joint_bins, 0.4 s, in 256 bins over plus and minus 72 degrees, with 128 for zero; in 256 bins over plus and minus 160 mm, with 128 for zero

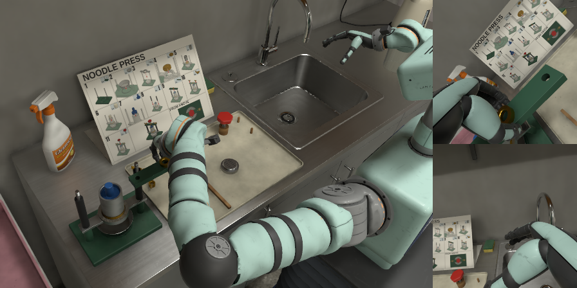R joints -15 92 36 136 -115 51 -98, 397 -273 344, 34 73 -60, 92 -40 3, 81, tips 13 -10 103, 18 89 104, 3 90 105. L joints 63 100 -55 122 98 -67 61, 441 342 241, 0 -1 -100, -100 9 0, 26, tips 12 -20 104, 18 -59 105, 3 -59 105. Torso joints 340. Base. Camera -88 760 996, 47 -53 -71, -69 -72 8

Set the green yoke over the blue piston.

128 128 128 128 128 128 128 255 128 128 128 128 128 128 128 128 128 129 125 130 92 150 126 89 36 128 128 128 128 128 128 128 128 128 128 128 128 128
